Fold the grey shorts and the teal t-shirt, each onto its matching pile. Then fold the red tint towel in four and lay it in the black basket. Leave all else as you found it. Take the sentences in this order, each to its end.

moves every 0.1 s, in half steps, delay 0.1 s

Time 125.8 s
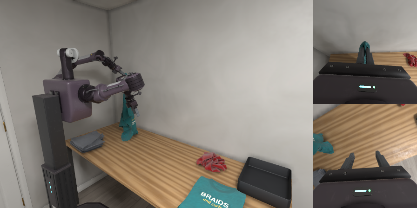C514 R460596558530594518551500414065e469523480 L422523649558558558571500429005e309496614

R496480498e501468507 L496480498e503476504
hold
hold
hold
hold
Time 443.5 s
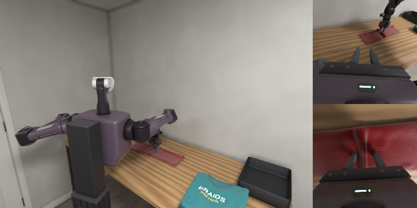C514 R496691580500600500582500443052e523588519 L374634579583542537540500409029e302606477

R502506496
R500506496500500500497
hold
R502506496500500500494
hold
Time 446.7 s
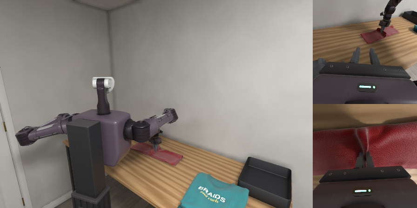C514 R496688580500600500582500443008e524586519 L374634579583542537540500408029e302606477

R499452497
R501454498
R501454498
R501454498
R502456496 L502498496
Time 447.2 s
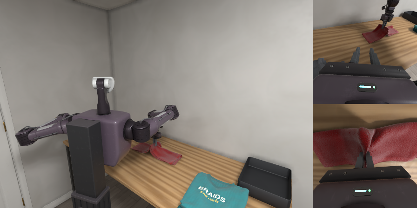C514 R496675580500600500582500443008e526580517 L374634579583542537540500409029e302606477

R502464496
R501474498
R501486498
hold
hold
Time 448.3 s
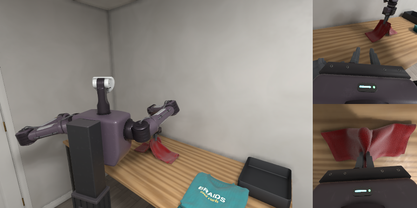C514 R496664580500600500582500443008e525571515 L374634579583542537540500408029e302606476

R501430498e484448492
R501428498e480446490
R502430496e479450489
R501432498e480458490
R499438497e481464493
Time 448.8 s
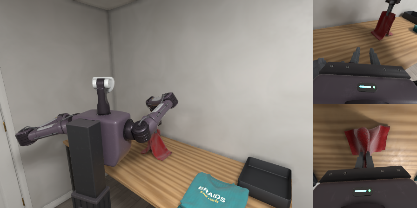C514 R496644580500600500582500443008e522558512 L374634579583542537540500409029e302606476

R499442497e478462491
R502450496e477466493
R501456498
R503462499504508502500
R503468499508518502500e503486486
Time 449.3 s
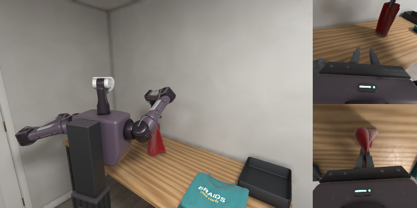C514 R495631580500600500582500443008e517548508 L374634579583542537540500409029e302606476

R505472498510522503500e504484482
R504474500510522503500e509488482
R504476500510524503500
R506476501509524504500
R509478500509524504500
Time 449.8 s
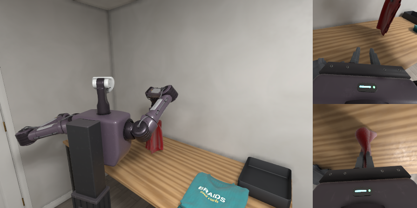C514 R496623581498600509568508427007e520545503 L374634579583542537540500409029e302606476

R511478501512524504500
R513478502512524504500
R511478501510522503500
R513480500510522503500
R513482500510524503500
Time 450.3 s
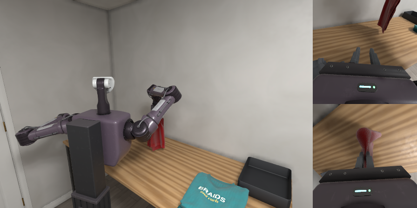C514 R499617582498598519551517416007e525545498 L374634579583542537540500408029e302606477

R515482501512524504500
R517482502512524504500
R517484502509524504500
R515484501509522504500
R515484501510522503500
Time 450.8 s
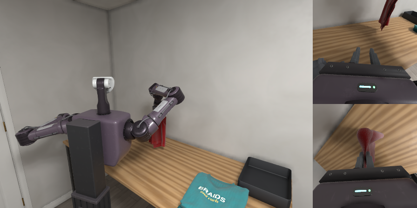C514 R503613583500596527532526409007e529546494 L374634579583542537540500409029e302606477

R518484500510524503500
R520484501512524504500e506498487
R518484500512522504500
R518484500510524503500
R518486500510524503500
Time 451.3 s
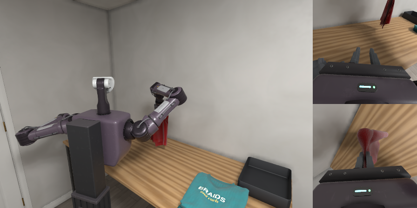C514 R508608584504593537509536407007e532546490 L374634579583542537540500408029e302606477

R517484502510522503500
R518484500512522504500
R518482500512524504500
R518482500510524503500
R518482500510524503500
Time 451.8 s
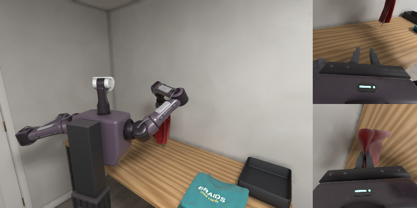C514 R512604585511590543488544411007e534547487 L374634579583542537540500408029e302606477

R515482501510522503500
R512486499509518504500
R510488498507514504500
hold
hold
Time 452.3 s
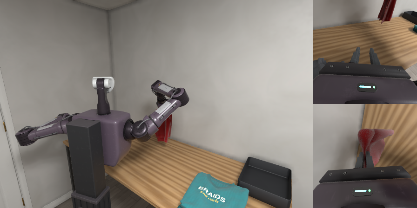C514 R516601586516587547473550418007e535547486 L374634579583542537540500409029e302606477

hold
hold
hold
hold
hold
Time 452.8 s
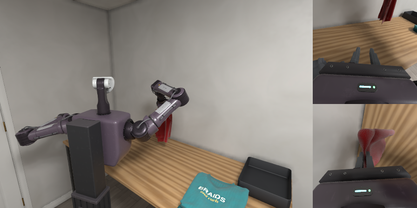C514 R515601586516587547473550418007e535547486 L374634579583542537540500409029e302606477

hold
hold
hold
hold
hold
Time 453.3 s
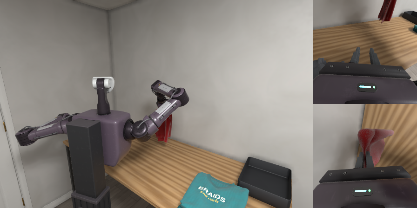C514 R515601586516587547473550418007e535547486 L374634579583542537540500409029e302606477

hold
hold
hold
hold
hold
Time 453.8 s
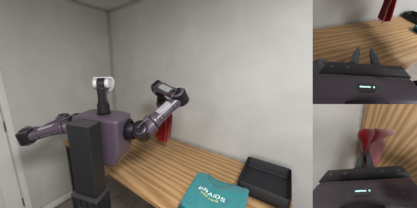C514 R515601586516587547473550418007e535547486 L374634579583542537540500409029e302606477

hold
hold
hold
R501498498498496499500e490490502
R501498498495490497500e483482503
R502498496490482493500
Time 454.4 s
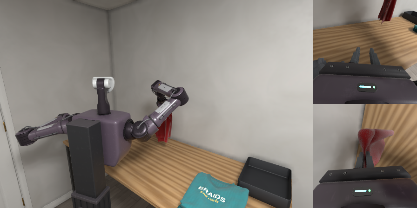C514 R515601586515587547474549417007e534546486 L374634579583542537540500409029e302606477

R504498497487478491500e480484513
R504498500486476493500
R503498499486472493500
R504500497487472491500
R504498497487472491500
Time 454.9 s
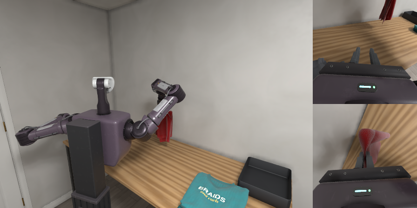C514 R516601586512592538499539408007e530542488 L374634579583542537540500409029e302606477

R503496499487472491500
R504498500488472492500
R504500500487470494500
R504498500487470494500
R504498500490472493500e476490517
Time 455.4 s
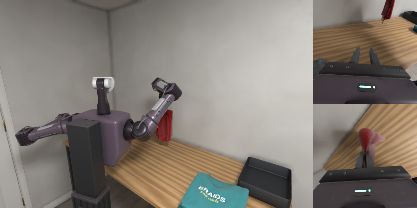C514 R517601587510595530527526407007e525540492 L374634579583542537540500409029e302606477

R504498500492472494500
R504498500491470496500
R504498500491470496500
R504498500492470494500
R504498500492470494500
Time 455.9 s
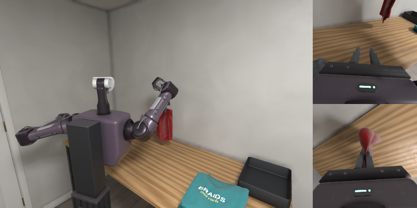C514 R518601588508597524552516416007e520538496 L374634579583542537540500409029e302606476

R504498502492470494500
R505498503494470495500
R505498503496468496500
R506498501494468495500
R506496501494470495500
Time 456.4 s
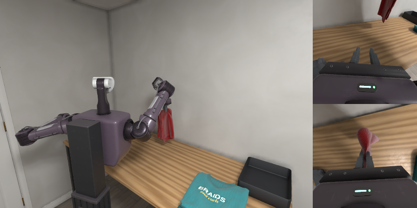C514 R518600590506598520573509432007e515537499 L374634579583542537540500409029e302606476

R504496502496470496500
R504498502497468496500
R505496503498468495500
R506496501498470495500
R504496502498470495500
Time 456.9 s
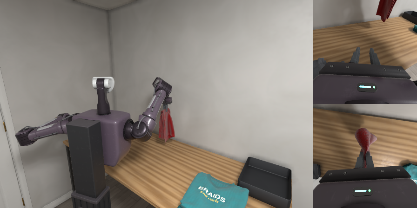C514 R520600591506598517591502459007e511537502 L374634579583542537540500409029e302606476

R504496502498468495500
R505496503498468495500
R505496503498470495500
R505496503501470494500e496506512
R505496503501468494500
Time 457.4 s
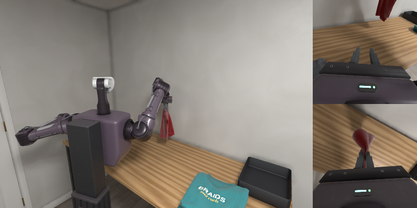C514 R521599593506598517599497486007e507536503 L374634579583542537540500409029e302606476

R507496504501468494500e499508511
R506496505501470494500e499508511
R505496503501470494500e500506509
R505494503502468492500
R505494503502468492500
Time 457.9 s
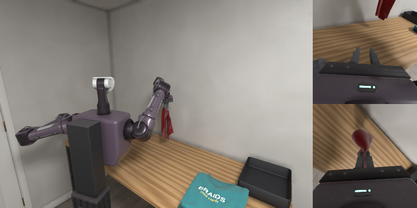C514 R522598595506598520598491516007e508537504 L374634579583542537540500409029e302606476

R505494503502470492500e502506505
R504494504502470492500
R506496505503470490500e505506503
R504494504504470491500e509506500
R505494503504470491500
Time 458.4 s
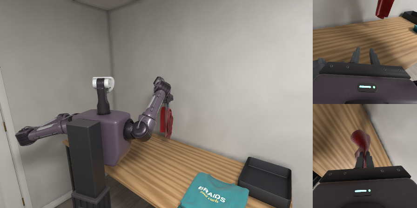C514 R523597597508597524589482543007e509538504 L374634579583542537540500409029e302606476

R507492504504470491500
R505492503504472488500e508504502
R505494503504472488500e511506501
R506494505505470489500
R506492505506470487500e511504496
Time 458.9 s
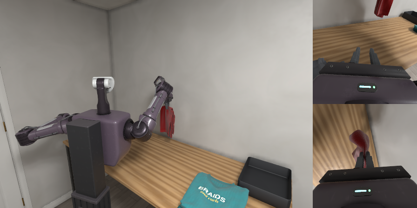C514 R524596599510595530572473564007e512538502 L374634579583542537540500409029e302606476

R504490504506472487500e511506496
R505492503504472487500e511504496
R504490504505472485500e513506496
R506492505507472486500e517508497
R506492505507472486500e516508495
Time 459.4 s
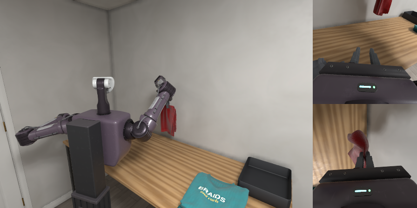C514 R525594601513592538548461579007e516539500 L374634579583542537540500409029e302606476

R504490504507474486500e512504495
R505492503506480487500e509502496
R504494500504484491500e509504500
R503496499
hold
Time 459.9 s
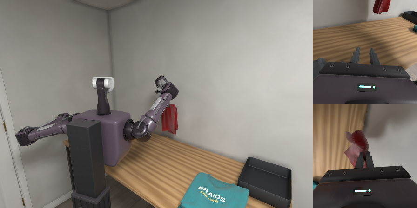C514 R526592603514588545528453584007e520540497 L374634579583542537540500408029e302606476

hold
hold
R500498496501498498500
hold
hold
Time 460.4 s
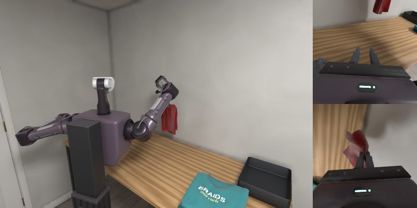C514 R526592603514588545528453584007e520540497 L374634579583542537540500409029e302606476

hold
hold
hold
hold
hold
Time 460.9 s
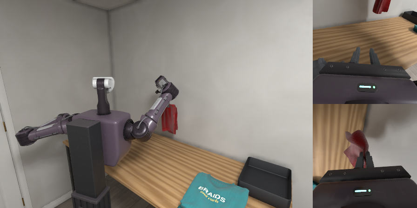C514 R526592603514588545527453584007e521540497 L374634579583542537540500409029e302606476

hold
hold
hold
hold
hold
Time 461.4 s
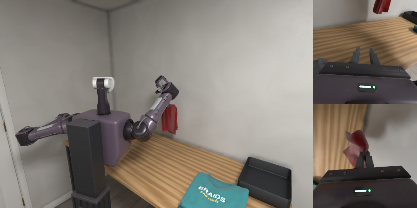C514 R526592603514588545527453584007e521540497 L374634579583542537540500409029e302606476

B499496498
B498488495
B497480491
B496472488
B495465485
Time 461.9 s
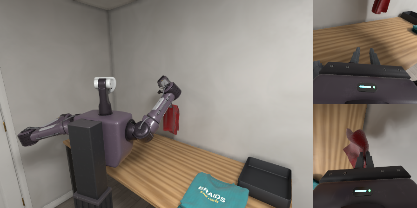C514 R534592598515588544529453583007e525540493 L381634577584542535538500408029e306606476

R504498496 B494458482
B492452479
B491447477
B490443475
B490439473
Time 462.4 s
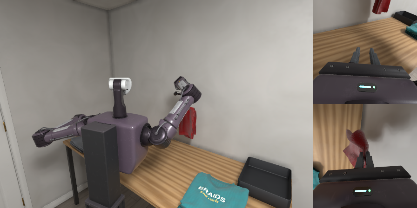C514 R564592579518588543534453581007e549540474 L410634568586542529532500405029e329606473

B489435472
R502498496500502500500 B489433471
B488432471
R500498496502502501500 B488433471
R497498496 B489434471
